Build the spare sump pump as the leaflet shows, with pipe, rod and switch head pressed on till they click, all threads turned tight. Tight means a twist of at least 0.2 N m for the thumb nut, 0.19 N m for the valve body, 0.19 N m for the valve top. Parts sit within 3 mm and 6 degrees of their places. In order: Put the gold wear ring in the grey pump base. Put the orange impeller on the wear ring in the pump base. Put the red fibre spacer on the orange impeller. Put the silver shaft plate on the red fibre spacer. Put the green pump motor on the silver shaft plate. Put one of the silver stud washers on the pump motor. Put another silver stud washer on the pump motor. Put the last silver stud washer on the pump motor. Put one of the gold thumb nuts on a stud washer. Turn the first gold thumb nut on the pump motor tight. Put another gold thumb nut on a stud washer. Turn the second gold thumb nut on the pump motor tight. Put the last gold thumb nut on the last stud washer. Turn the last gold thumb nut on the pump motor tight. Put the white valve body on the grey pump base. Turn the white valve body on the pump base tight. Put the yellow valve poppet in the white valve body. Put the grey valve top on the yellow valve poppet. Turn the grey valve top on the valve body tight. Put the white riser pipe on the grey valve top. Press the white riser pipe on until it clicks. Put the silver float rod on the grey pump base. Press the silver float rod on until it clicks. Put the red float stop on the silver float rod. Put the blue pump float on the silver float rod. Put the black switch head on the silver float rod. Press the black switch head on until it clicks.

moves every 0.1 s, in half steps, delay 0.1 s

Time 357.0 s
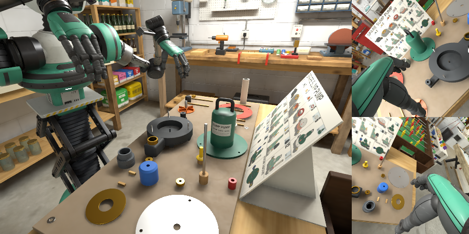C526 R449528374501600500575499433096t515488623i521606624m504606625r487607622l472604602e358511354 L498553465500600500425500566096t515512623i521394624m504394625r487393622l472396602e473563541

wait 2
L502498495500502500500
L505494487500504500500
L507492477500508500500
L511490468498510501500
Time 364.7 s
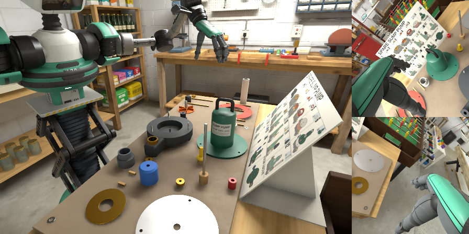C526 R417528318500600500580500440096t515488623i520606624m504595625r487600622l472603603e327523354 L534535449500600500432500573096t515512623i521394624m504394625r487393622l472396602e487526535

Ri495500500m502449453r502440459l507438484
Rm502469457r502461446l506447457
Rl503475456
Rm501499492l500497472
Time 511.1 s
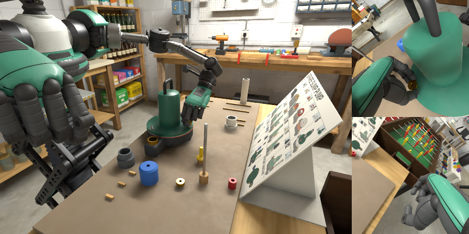C526 R465534302501600501594499465014t518526607i517568608m507543574r490541566l478539560e362514312 L513587417483599504566508575016t516471624i524440625m506439625r490460565l479461558e485524486

Lt498504501i500499501m500498501r500500501l500500501
L500498500502476498500t498504500i501498500m500497500
L503500504502418498500t498503500i500497500m500496500
L503498508500400500500i500496500m500496500e501488639
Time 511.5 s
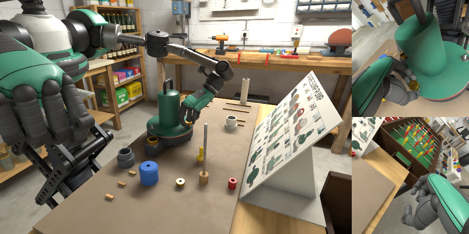C526 R465534301501600501594499465014t518526607i517568608m507543574r490541566l478539560e362514312 L513587416484599507577508564023t515475625i524438626m506436625r490460565l478461559e485523486

L501498506498398500500t500491499i499508499m500505500r500500501l501500501e490480633
L501496504498398498500i499508499m500505500
L498498500498418500500i500508499m500505500
L500496500498456500500t501494499i499505499m500502499
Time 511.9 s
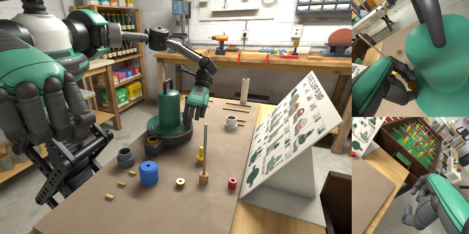C526 R465534302501600501594499465014t518526607i517568608m507543574r490541566l478539560e362514312 L513587417484599495515508599018t514472625i524440626m506437626r490460566l479461560e481519510

L500498500498508500500t503482495i498509497m500507497r500500498l500500498
L502500498500560500500t505472490i497513495m500512494r500500497l500500497e515514441
L501500496500592500500t505469488i497515494m499513494
L499498494500602500500i496517493m499514493r500500497l501500497
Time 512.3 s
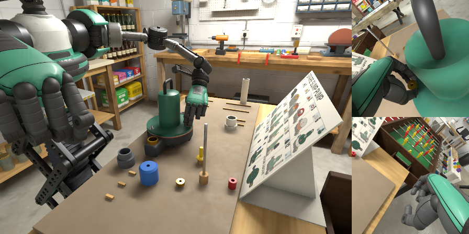C526 R465533302501600500594499465014t518526607i517568608m507543574r490541566l478539560e362514312 L513587417483599497533508594015t515470625i525441626m506438625r490460564l479461558e483522500

L497498494500602500500t501485495i498509497m500507497r500500499l500500499e507510357
L497498496502604500500t499500500i499500500m501499500r500500501l500500501
L497496496502558500500t499501500i500499500m501498501
L500498498502476500500t499502500i500499500m500498500
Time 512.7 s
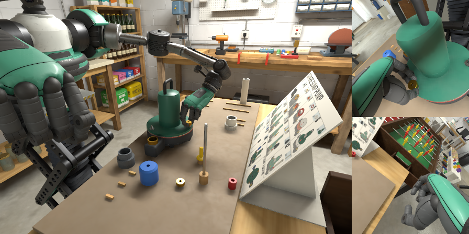C526 R465534302501600500594499465014t518526607i517568608m507543574r490541566l478539560e362513312 L512587416485598509587509549018t516473625i524440626m506438625r490460563l479461557e483524474

L503500504500420500500t498500499i500498499m500497500r500500501e511492616
L503498508498402500500t498501500i500497500m500496500
L501498506498398498500t500497499i499504499m500505500r500500502l500500502
L498498502500398498500i499503499m500505500e480476622
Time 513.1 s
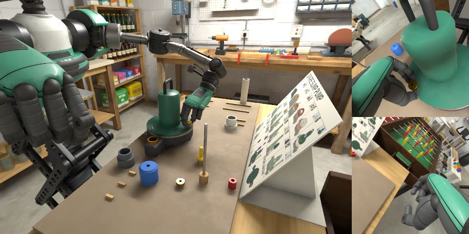C526 R465533302501600501594499465014t518526607i517568608m507543574r490541566l478539560e362513312 L513587417483598500548508588023t515474625i524437626m506435625r490460565l479461558e483522501

L498496500498420500500
L498498500496458501500t501494499i499504499m500502499
L500500500498510500500t502482496i499508498m500506497r500500498l500500498
L502500500502562500500t503473491i498513496m499510495r500500497l501500497e515514439
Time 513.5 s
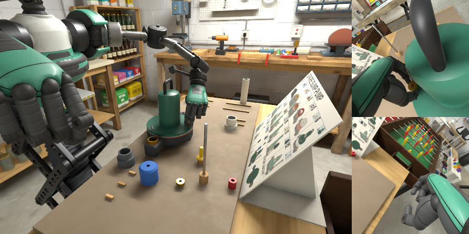C526 R465533302501600501594499465014t518526607i517568608m507543574r490541566l478539560e362514312 L513586417485599492505509600018t514473624i524440626m506439626r490460566l479461560e481520510

L500502498502592500500t502479493i498510496m499509495
L499500494500602500500t501478492i498512495m499511495r500500497l501499497
L499500494500602502500t501476492i497514495m500511495r500500497e505512358
L497500496502602502500t501473490i497515495m500512495l500500498
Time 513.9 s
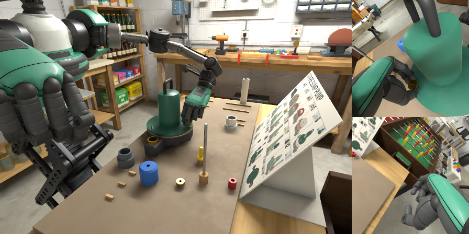C526 R465534302501600500594499465014t518526607i517568608m507543574r490541566l478539560e362513312 L513587417483599503565509575015t516470624i524440625m506440624r491460562l479460556e484523485

L497498496502582500500r500500497l500500498
L498498498502540500500i498515494l500500498
Lr499500497l500499498
L500498500500502500500
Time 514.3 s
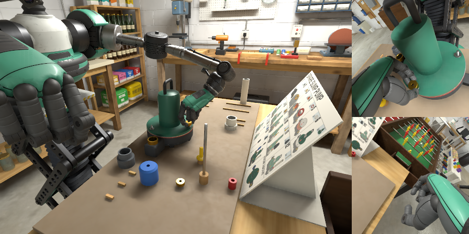C526 R465534302501600501594499465014t518526607i517568608m507543574r490541566l478539560e362514312 L512587417486598511592509539015t516471624i524441626m506440625r491460559l479460553e483524469

hold
Lt500480493i497510496m500508496r500499498l500499498
Lt500490497i498505498m500504498r500499499l500500499
Lt500499500i500501500m500501500r500500501l500500501
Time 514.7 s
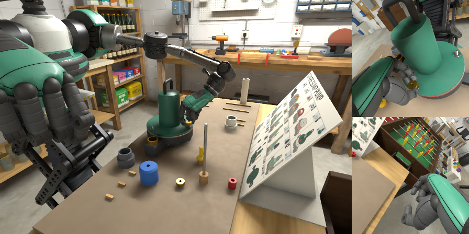C526 R465534302501600501594499465014t518526607i517568608m507543574r490541566l478539560e362514312 L512587417486598511592509538015t516471624i525441625m506440625r490459557l478459552e482524469

Lt500501500i501500500m500499500r500501501
Lt500501500i500499500m500499500
L500500500t500501500i500498500m500498500
Lt500502500i500497500m500497500
Lt499504500i499493500m500495500r500500502l501501502
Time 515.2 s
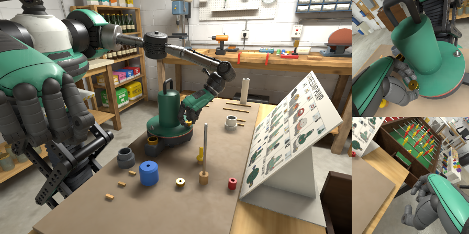C526 R465534302501600501594499465014t518526607i517568608m507543574r490541566l478539560e362514312 L512587416486598511592509538021t516474625i525438626m506437625r490460558l478459553e482524469

Lt499502500r500499505l501501504
Lt499500500i499496500
Lt500498500r500501503l500501504
L500500500500478500500i499501500r500500502
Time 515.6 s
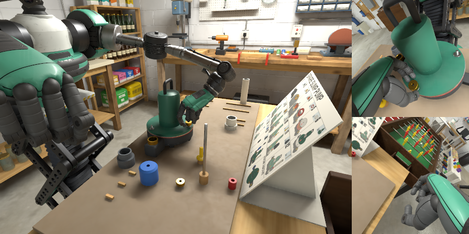C526 R465534302501600501594499465014t518526607i517568608m507543574r490541566l478539560e362514312 L512587416486598511592509538027t515475625i524432626m506433625r490460563l479461557e482524469

L500502502500438498500r500500502l500500502e521492596
L503500506500410498500r500500502
L501498506498400500500r500500502
L501498504496396501500t500494500i500507500m500505500e490484637
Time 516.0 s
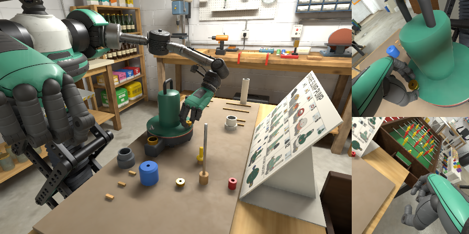C526 R465534302501600501594499465014t518526607i517568608m507543574r490541566l478539560e362514312 L513587417483599503556507582026t515474625i524433626m506433625r490460565l478461559e484523493

L500496502498396498500
L498496500498420500500t500494500i500507500m500505500
L496496499496458501500t500500499i500502499m500505500
L498500498498508500500m500505500
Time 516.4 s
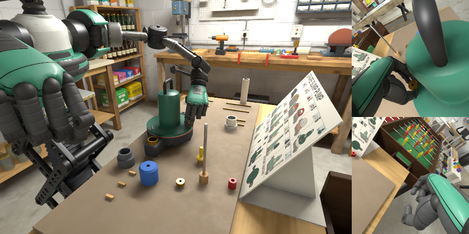C526 R465533302501600501594499465014t518526607i517568608m507543574r490541566l478539560e362514312 L513586417485599493504508600019t513473625i524439626m506439625r490460566l478461559e481519511

L500500498500562500500m500505500e515516439
L499500496500592500500t502486497i499507498m500503498r500500499
L497500496500602500500t502476493i498513496m500507495r500500497l500500498
L498500498502602502500t500488497i499506498m500503498r500500499l500500499e505512358
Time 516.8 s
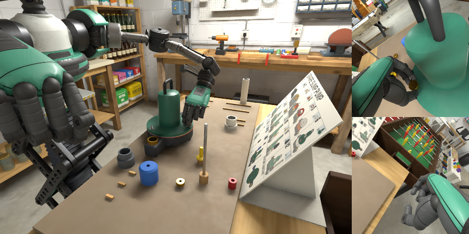C526 R465534302501600501594499465014t518526607i517568608m507543574r490541566l478539560e362513312 L513587416483599502558508581016t515471624i524439626m506441625r490460565l478461559e484523493

L496500499502602502500t499502500i500499500m500500501r500500501l500500501
Lt500504500i500498500m500499501l500500501
L500500500502476500500t500504500i500498500m500498501
L503500504500420498500t500502500i500497500m500497500e512488620
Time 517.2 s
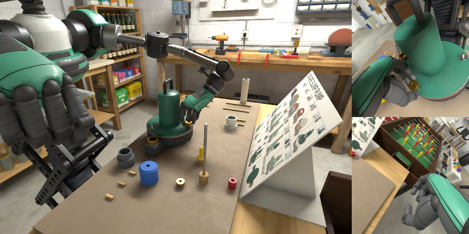C526 R465534301501600501594499465014t518526607i517568608m507543574r490541566l478539560e362514312 L512587416484598508582509557021t514475624i524437626m506440626r490460566l478461559e484524478

L501498508498400498500t500503500i500496500m500496500
L501498508498396500500t501493500i499506500m500506499l501500501
L501498504498396500500t501493500i499506500m500506500e481476618
L498496500498418500500m500501499
